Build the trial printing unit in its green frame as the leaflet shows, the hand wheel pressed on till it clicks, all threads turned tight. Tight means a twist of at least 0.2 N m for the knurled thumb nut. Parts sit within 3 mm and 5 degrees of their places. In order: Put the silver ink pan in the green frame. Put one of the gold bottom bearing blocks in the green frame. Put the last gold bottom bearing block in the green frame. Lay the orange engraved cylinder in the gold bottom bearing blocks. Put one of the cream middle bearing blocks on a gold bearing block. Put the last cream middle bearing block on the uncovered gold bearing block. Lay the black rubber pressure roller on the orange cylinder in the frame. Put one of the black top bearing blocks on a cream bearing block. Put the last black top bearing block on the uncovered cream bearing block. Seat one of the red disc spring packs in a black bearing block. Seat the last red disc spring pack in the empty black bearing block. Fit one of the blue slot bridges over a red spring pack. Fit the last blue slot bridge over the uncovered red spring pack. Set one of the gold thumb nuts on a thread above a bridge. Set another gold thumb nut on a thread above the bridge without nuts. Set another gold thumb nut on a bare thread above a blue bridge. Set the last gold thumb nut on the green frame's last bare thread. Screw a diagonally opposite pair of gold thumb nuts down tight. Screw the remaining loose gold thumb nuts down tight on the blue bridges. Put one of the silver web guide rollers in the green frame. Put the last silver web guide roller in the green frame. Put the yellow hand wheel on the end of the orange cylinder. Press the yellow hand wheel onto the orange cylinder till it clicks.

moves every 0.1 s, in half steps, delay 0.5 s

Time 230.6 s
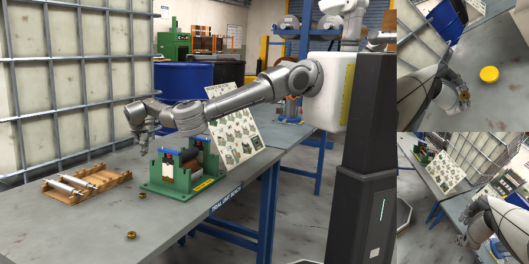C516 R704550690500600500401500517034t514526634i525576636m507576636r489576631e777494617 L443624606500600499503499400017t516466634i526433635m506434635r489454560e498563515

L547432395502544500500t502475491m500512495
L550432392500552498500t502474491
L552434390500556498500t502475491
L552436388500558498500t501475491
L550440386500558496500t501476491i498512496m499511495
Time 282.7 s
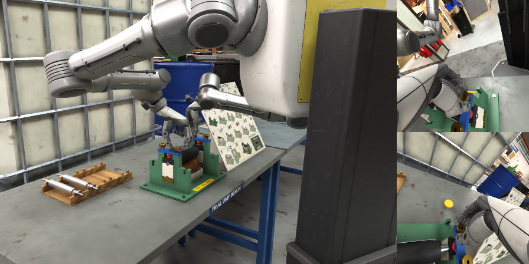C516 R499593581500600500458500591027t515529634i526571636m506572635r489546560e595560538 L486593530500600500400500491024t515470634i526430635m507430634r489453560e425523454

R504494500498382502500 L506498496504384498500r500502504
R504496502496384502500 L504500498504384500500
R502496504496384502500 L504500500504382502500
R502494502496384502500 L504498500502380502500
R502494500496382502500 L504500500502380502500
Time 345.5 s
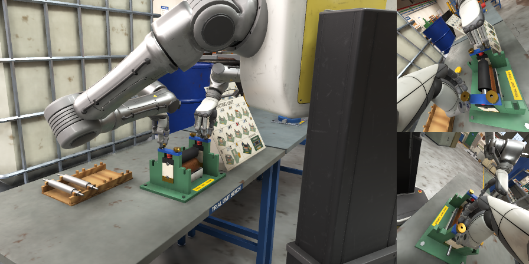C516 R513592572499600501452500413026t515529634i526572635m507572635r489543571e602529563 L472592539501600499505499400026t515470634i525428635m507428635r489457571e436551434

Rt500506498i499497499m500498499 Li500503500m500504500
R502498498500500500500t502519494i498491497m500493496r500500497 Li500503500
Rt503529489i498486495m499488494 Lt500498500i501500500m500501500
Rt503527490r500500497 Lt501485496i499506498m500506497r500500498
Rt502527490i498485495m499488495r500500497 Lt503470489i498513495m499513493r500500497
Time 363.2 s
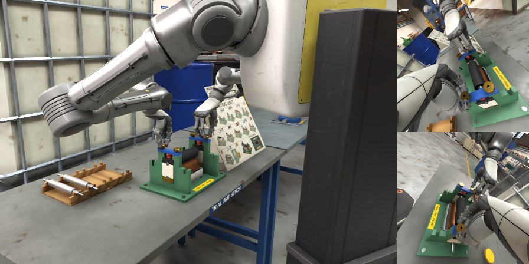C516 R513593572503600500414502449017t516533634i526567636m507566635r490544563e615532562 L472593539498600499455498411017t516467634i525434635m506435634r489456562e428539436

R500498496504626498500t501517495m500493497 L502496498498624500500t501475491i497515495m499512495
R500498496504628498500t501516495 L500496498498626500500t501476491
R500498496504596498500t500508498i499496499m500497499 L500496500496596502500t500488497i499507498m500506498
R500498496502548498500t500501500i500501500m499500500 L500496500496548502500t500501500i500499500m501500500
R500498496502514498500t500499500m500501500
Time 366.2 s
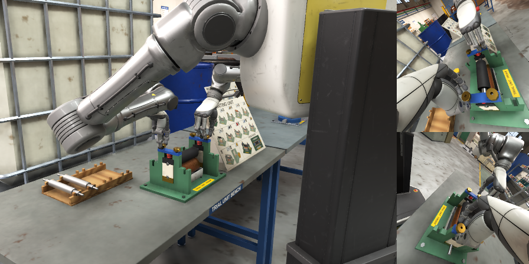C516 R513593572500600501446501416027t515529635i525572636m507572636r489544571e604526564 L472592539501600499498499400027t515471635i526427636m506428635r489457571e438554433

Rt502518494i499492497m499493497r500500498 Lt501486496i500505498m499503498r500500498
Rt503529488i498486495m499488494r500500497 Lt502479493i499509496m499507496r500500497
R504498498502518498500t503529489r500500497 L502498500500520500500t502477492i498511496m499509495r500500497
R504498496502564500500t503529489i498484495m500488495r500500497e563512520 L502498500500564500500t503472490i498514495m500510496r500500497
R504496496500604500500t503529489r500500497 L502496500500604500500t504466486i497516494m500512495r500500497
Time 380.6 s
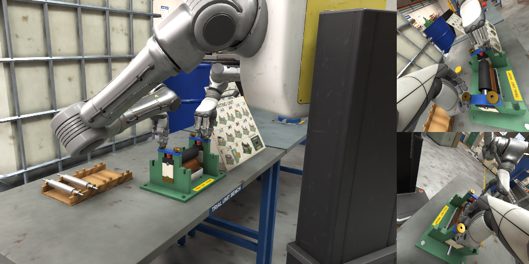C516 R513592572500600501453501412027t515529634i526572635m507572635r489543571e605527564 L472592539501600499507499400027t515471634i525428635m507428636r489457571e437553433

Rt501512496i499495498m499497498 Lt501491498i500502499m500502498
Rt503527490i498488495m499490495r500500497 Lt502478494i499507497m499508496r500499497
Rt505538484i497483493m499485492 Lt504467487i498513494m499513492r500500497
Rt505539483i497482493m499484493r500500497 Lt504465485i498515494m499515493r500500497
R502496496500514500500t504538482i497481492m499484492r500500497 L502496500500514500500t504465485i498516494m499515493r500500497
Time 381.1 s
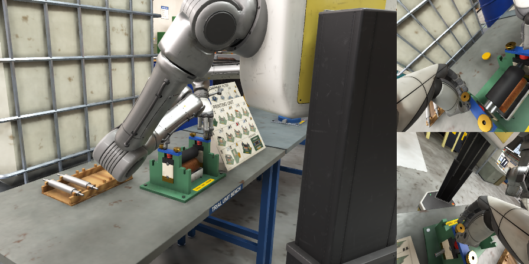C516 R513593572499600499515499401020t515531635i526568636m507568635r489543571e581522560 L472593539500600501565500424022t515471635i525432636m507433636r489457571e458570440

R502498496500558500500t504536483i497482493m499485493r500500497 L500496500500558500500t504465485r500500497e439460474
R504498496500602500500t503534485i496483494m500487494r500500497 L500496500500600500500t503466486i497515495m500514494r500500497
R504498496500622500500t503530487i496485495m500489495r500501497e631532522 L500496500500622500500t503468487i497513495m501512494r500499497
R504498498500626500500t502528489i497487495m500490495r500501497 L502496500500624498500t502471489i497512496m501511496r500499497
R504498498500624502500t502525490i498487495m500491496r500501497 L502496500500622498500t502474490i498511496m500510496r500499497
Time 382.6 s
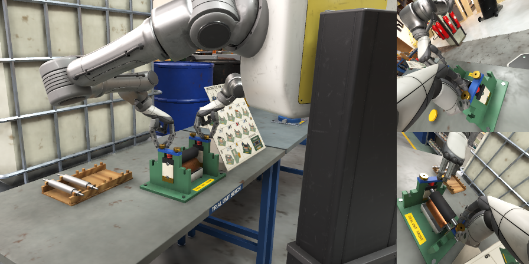C516 R513593572501600499403502525017t516534634i526567635m506567635r489546560e624546554 L472593539498600501405498470016t516466634i526432635m506436634r489454560e425527449

Rt501526490i497485495m500499500 L494494492498530502500t500478492m500501499
R494496494502508498500t501524491i497487495 Lt500479493m500497501
Rt500523492i497487496m501500500 Lt499480493i498517494m500497502
Rt500521493i497487496 Lt499481494i498516495m501497502
R498498496t500520493 L498498496500500500500t499483494i498514496m501497502
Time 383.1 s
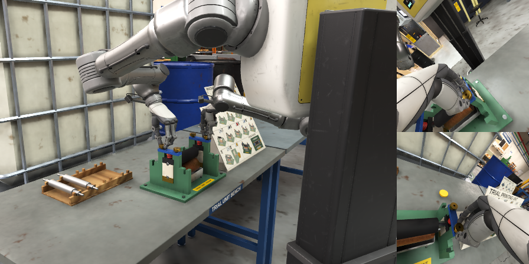C516 R514593572500600499476501597015t516533634i527567635m506561632r489547560e606566533 L473593540500600501427500568013t516465633i525431636m506441632r489454560e436524476

Rt500520494 Lt499483494i497514495
Rt500520494 Lt498483494i497515495
Rt500520494m500498500 Lt498483494i497516494
R500498498t500520493 L500498496500500500500t498483494i498515495
Rt500520493 Lt498483494
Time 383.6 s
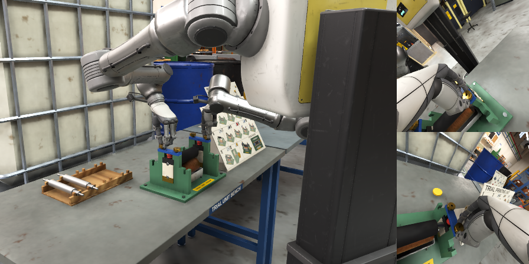C516 R514593572500600500482501598015t516534634i526568636m507563633r489547560e602567531 L473593540500600500431500572014t516465634i526431636m506440633r489454560e438523479

Rt500520493 Lt498482494
Rt499520493 Lt498482494i498515495
R502498498t499520493m500499500 L502498498500500500500t498482494
Rt499520493i497486495 Lt498482494m500497501
Rt499520493 Lt498482494
Rt499520493 Lt498483494
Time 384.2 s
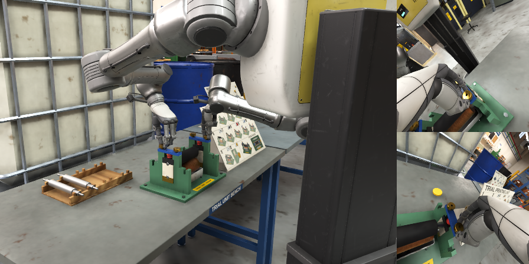C516 R514593572500600500482500598015t516534634i526568636m507563634r489547560e603567531 L473593540502600500431501573014t516466634i526431636m507440633r489454560e439523479

Rt499520493 Lt498483494m500501500
Rt499511497i498492498m500499500 Lt498490497i498509497m500501499
Rt500501500i500499500m500499500 Lt500499500i500501500m500501500
Rt500499500i500501500m500501500 Lt500501500i500499500m500499500
hold
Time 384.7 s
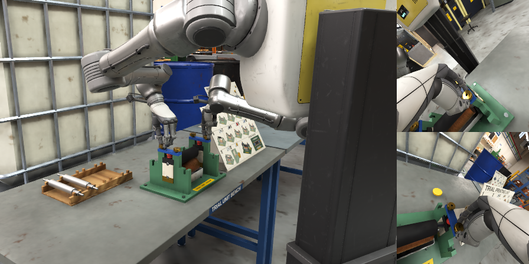C516 R514593572500600500482500598015t516534634i526568636m507563634r489547560e603567531 L473593540502600500432502573015t516465634i526431636m507438634r489454560e439524479

Rt500499500i500501500m500502500 Lt500500499i500499500m500498500
Rm500502500 Lt500501500i500499500m500498500
Rt499496500i500504500m500505500 Lt500503500i500497500m500496500
Rm500504500
Rt500498499i500502499m500504500r500499502 Lm500496500r500501502
Ri499499500m500503501r500498505 Li500501500m500496501r500501506
R500496498500484500500t500501500i499499500r500497507 L500496496500482504500m500496501r500501506
R494494498500450500500m500502501r500498507 L496494492500448506500r500501506
R494494498500422502500r500499506 L494494492500422504500r500501505
R498494498500410502500e574460556 L494496492502412500500t500500501m500499500r500501505
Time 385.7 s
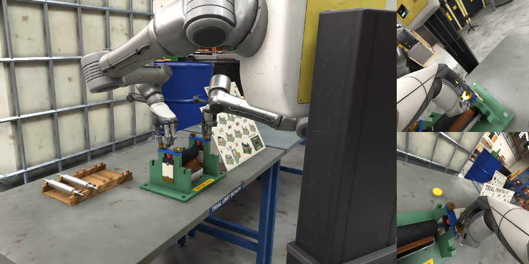C516 R514593572500600500482500598025t515529634i526573636m507568634r489547560e603567531 L473593540502600500431501573024t515470634i526427636m507433634r489454560e439524479

R502498498498410502500 L498498496502410498500r500501503
R504502500498410502500r500500501 L500502498502408498500r500501502e467510421
R504500500498426504500t500503500i500496500m500497500 L502504498502424498500t500498500i499505500m500503500
R504498500498460504500t501505500i500494500m500495500 L502500498502460498500t501495500i499506500m500505500
Ri500494500 L502498498502488498500t501494500i500507500
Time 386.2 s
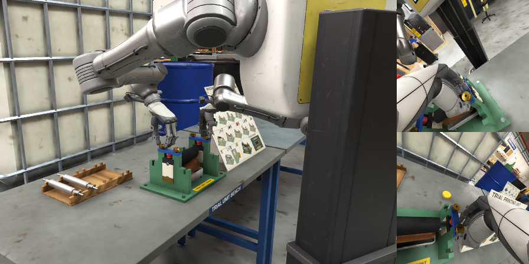C516 R513592572501600500454500589026t515529634i525573636m507572635r489543569e609565536 L472592539499600499413499549026t515470634i526428636m507429635r489456568e434524472

R502500500t500499500i500493500m500495500 Lt500499500i500502499m500505500
R502500500500500500500t501506499i500496499m500497499 Lt500498499i500503499m500501500
Rt502524492i498489496m499490496r500500498 Lt502483495i498510497m500507497r500500499
Rt505540483i497482492m499484492r500500497 Lt504467487i497518494m499513493r500500497
Rt506544478i496479491m499481490r500500497 Lt504467487i497519493m499514493
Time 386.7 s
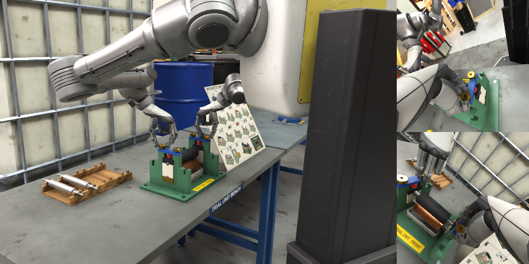C516 R513593572501600500409500542022t515531634i526570636m507570635r489543571e623554547 L472593539499600499401499486022t515469634i526431636m507430635r489457571e427526456

R502498500500516500500t506543479i496478491m499480490r500500497 L502498498500516500500t503468487r500500497
R502498500500548500500t506543479r500500497 L504498498500548500500t504467486i496520493m500513494r500500497
R502498500500576500500t506543479r500500497 L504498498500576502500t504463483i495522491m500515493r500500497
R502500500500588500500t506543478r500500497 L504498496500588502500t505460481i495524490m500517492r500500497
R502498498502592498500t506543478r500501497e424542449 L502498494498592502500t505459479i496527489r500499497
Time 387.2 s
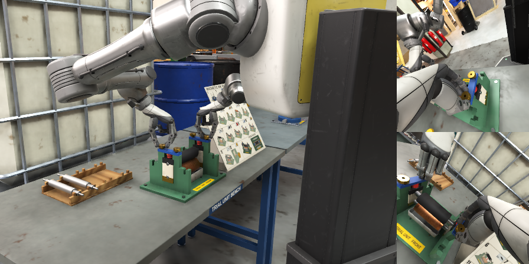C516 R513593572500600500409500542017t516533634i526566636m507567635r489543570e623553547 L472593539500600500401500485018t516467634i526432636m507434635r489457570e427526455

R502498498502592498500t506544478r500501497 L502498494498592502500t505459479r500499497
R500498498502576498500t506543478r500501497 L498498492498576502500t505459479i495527488m500512493r500499497
R496498494502544498500t506543478i496477490m499486493r500501498 L498496490498542502500t505460480
Rt506543478m499490495 L498496490t505461480m501509495r500499498
Rt505543478i494476489m500493496r500502499 Lt505462481
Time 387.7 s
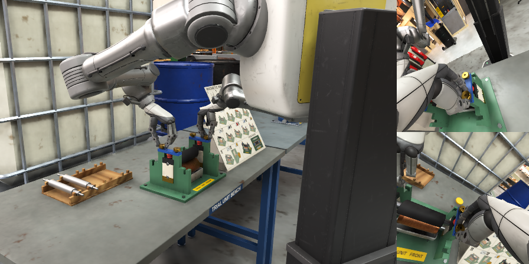C516 R513593572499600499436501577016t516533634i526565635m507566635r489543565e615562539 L472593540500600501404500530015t516465634i525431636m505437634r489457565e432525467

Rt505541480m500494497 Lt505463482m501507496r500498499
R498498496t505540480i491476489m500497498 L498498496500500500500t505464482i486524489m500506496
Rt505540480i494474489m500497499 Lt505463482i486525488
Rt505540479i496473488 L498498494t505464482i486526488
Rt505539480i497472488m500498500 Lt505465483i489528488
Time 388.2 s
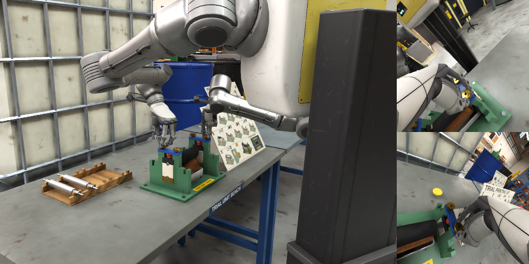C516 R515593572500600500482501598011t516534634i531566636m506558632r489545561e602568531 L473593540500600501431500572009t516463633i535436635m505441632r489455561e438524478

Rt504539480 Lt505464483i495528489m501505497
R498498498t504539480m500499500 L500498496500500500500t505464482i492530486
Rt503536482i502474489m500493495 Lt505464482i488530486
Rt503535483i502474489 Lt505464482i493531486m501504498
Rt502534483m500495496 Lt505464482i494528488
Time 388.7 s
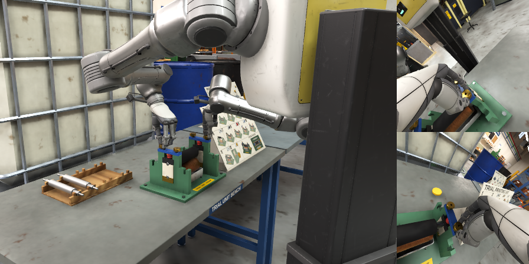C516 R515593572501600500482500598010t516536633i522569636m506556631r489547560e603568531 L473593540500600501431500572011t516463633i526430636m505441632r489453560e439524479

Rt501530487i502475490m500499500 Lt504469486i495524491m500503499
Rt502513496i503490497m499501501 L498498496t502486495i499511497m500501499
Rt500500499i501501500 Lt500501500i507500500m499500500
Rt500500499m500502501 Li504500500m500499500
Rt500500499i500501500 Lt500501500i502499500m500498500
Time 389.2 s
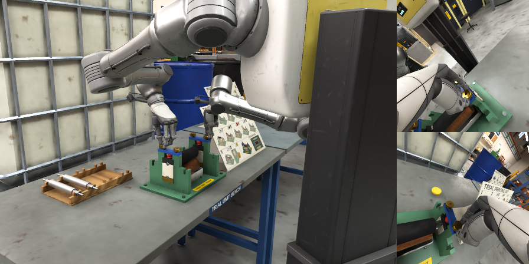C516 R516593572501600500482500598004t517538633i519567635m506551627r489547560e603568531 L473593540500600500431500573011t516463633i527430636m506442632r489453560e439524479

Ri500501500m500502501 Lm500498500
Rt500501500i499502500m500503500 Lt500501500i500498500m500496501
Rt499496500i499506500m501510502r500499502 Lt499506499i500496499m500491501r500501502
R498496496t499492501i501510500m501516505r500499505 Lt498510500i499494499m501484503r500501505
Rt499491501i504506500m501517506r500499506 Lt499508500i499497499m501483502r500501506
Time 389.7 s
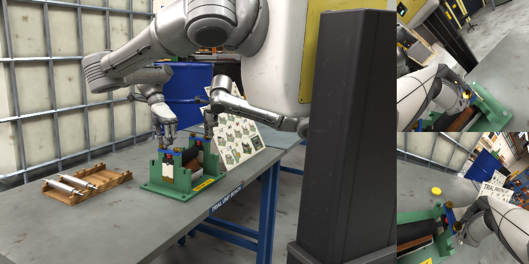C516 R516593572501600500482500598008t516535633i520569636m505551628r489547560e603568531 L473593540500600500431500573014t516465634i526428636m506442632r489453560e439524479

Rt499495501i503501500m501517506r500499506 Lt499503501i499501500m501489502r500501506
Rt500499501i502497500m501508503r500499505 Lm500498501r500501505
Rt500501500i503497500r500498504 Lm500503501r500502504
Ri503497500r500499503 Lr500501503
Rr500499502
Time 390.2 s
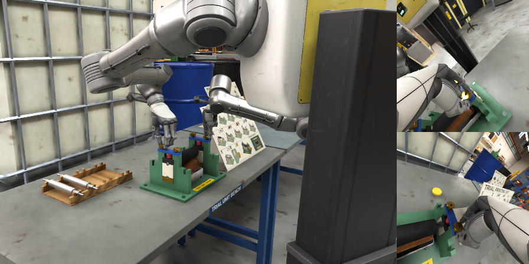C516 R515593572501600500482500598021t515531633i520576636m506560630r489546562e603568531 L473593540500600500431500573026t515470633i527424636m506432633r489454562e439524479

R496490498 L500490494
R490482498500498500500 L498478490500498502500
R494468500500492500500 L494466492500490502500
R508460506500484500500 L490462494500480502500t500501500i500499500m500499500
R529456517500472502500 L478470495502466502500t499504500i500496500m500496500
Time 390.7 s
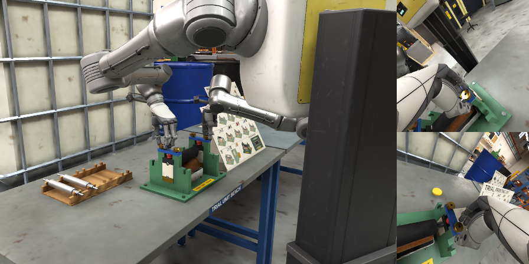C516 R515593572501600500482500598032t515526634i525575636m507575636r489544570e603568531 L473593540500600500431500572033t515474634i526425636m507425636r490457570e439524479

R549458528500460502500 L464482495502454504500
R575458538500452500500e601468547 L444494492504444506500
R595458545500450500500e623458546 L426504490504442506500t500501500
R609456546500452500500 L406514485504440506500
R617456542498454502500 L392520484502440506500
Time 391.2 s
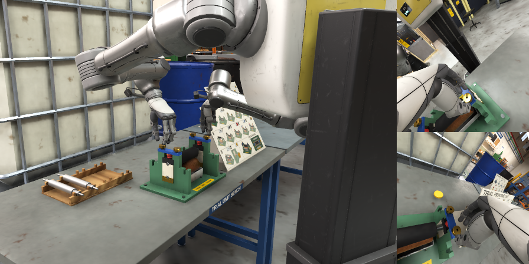C516 R514587572501600500477500597032t515526634i526574636m507575636r489543571e602566533 L471588539499600501426499568032t515474634i526425636m507425636r489456571e436522476

R623458536498458502500 L383526482502442508500e478494451
R625456530500460500500 L378530484502442508500
R627458522500462500500 L376536484500442508500
R628460516498462500500 L374540484500442508500
R628460508498464500500 L380544484500442508500
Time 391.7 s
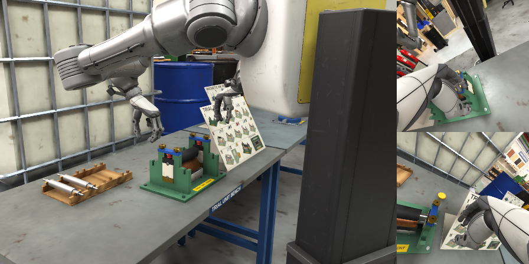C516 R533577582501600501441500581032t515526634i526574636m507575636r489543571e629558542 L455587538493600501404493526040t514477634i526421636m507421636r489456571e427520462

R628460500498464500500 L386546486500440508500
R630462492498462500500 L400548487498440508500
R631462484498462500500 L414548489498440508500
R629464476498466500500e588410443 L434548492496446508500e512514512
R627466470498472500500e576422434 L452544494496450508500
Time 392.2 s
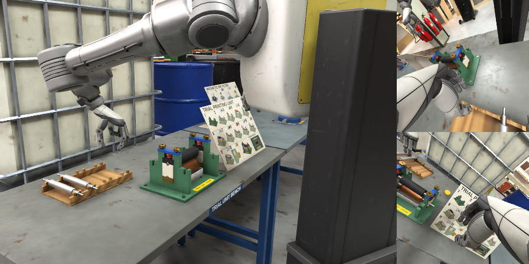C516 R564567589500600501416500555032t515526634i526574636m507575636r489543571e664541542 L423595534488599495404488475040t514477634i526421636m507421636r489456571e423520452

R623468462496482500500 L472532497498462508500
R620470454496490500500 L488522498500474506500
R608478451498494498500 L498512498500486502500
R592486453
R565492464
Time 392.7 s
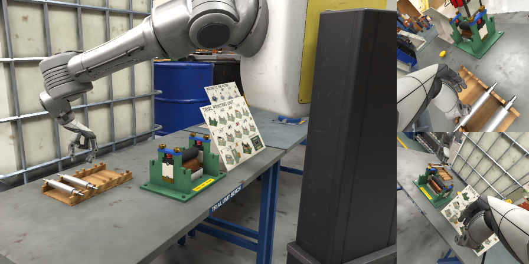C516 R596557586500600502403499525032t515526634i526574636m507575636r489543571e692517529 L399608531488598486430482431040t514477634i526421636m507421636r489456571e424524452

R541496475 L500500500502502502500
R520500489 L500500500
R508500494
hold
hold
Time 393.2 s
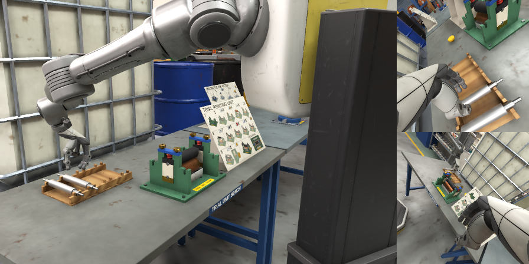C516 R624551575499600502401499515032t515526634i526574636m507575636r489543571e707505507 L395613531489598482447479418040t514477634i526421636m507421636r489456571e425526452

hold
hold
hold
R498500498 L500498496
hold
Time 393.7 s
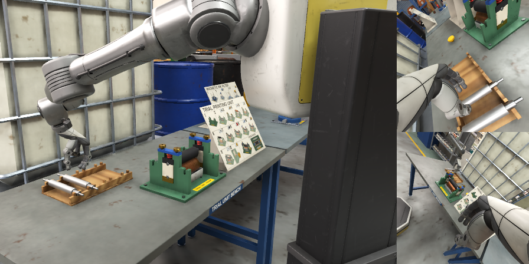C516 R629551572500600501401500515032t515526634i526574636m507575636r489543571e709506502 L394613531488598482446479418040t514477634i526421636m507421636r489456571e425526451

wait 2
L502510496
L504522496
L504538494500498500500
L502546494
L502548496
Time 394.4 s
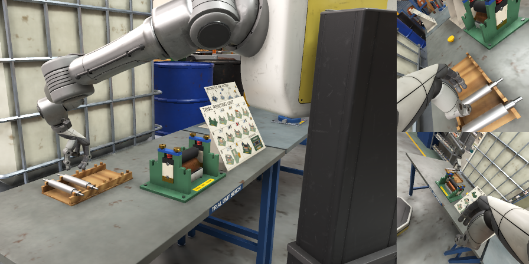C516 R629551572500600500401500515032t515526634i526574636m507575636r489543571e708506502 L394613531488598482446479418040t514477634i526421636m507421636r489456571e425526451

L500542498t500498500i500502500m500502500
L500528498t500496499i500503499m500503499
L502516498t500499500i500502500m500502500
L500506496t500499500i500501500
hold
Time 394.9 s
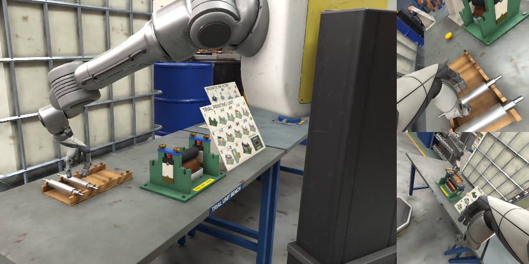C516 R629551572500600500401500515032t515526634i526574636m507574636r489543571e708506502 L395622530489598482447479418040t514477634i526421636m507421636r489456571e428530453

hold
Lt500499500i500502500m500502500
Lt501496500i500506500m500506500
Lt501493500i500509500m500509500
Lt502490501i500506500m500506500
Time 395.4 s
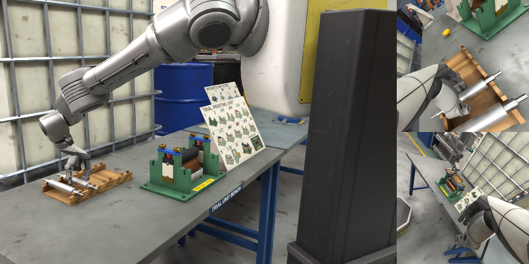C516 R629551572500600500401500515032t515526634i526574636m507574636r489543571e708506502 L395628530489598482447479418036t514475634i526423636m507424636r489456571e432534458

Lt501497501i500506500m500506500
Li500501499m500501499
Lt501486495i499509497m500509496r500500499
Lt503471489i498515495m499514493r500500497
Lt504467485i497517494m499517492
Lt503468486i497517494r500500497
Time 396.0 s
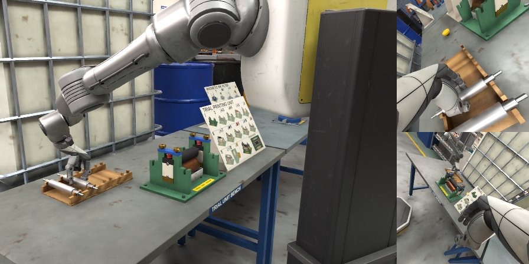C516 R629551572500600500401500515032t515526634i526574636m507575636r489543571e708506502 L395628530489598482447479418022t515469634i526431636m507430636r489456571e432534458

L502492498t503468486i497519493m500518492r500500497
L502486498t503468486r500500497
L502478498t503468486r500500497
L502466498t503469487i497518494m498517493r500499497
L500454498t503471488i497516494m498516493r500499497
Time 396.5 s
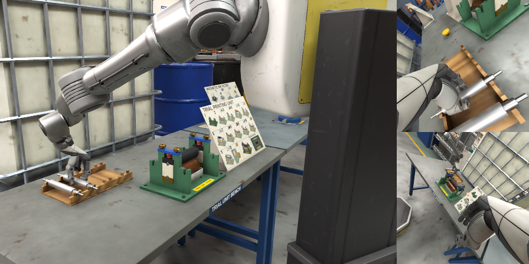C516 R629551572500600500401500515032t515526634i526574636m507575636r489543571e708506502 L395628530489598482447479418018t516466634i526432635m506432635r489456569e432534458

L500454498t503473489i497515495m498515494r500499497
L500466498t502474490i497514495m498514494
L502482498t502476491i498513496m498513495r500499498
Lt502476492
L502496498t502477492m500512495r499498499
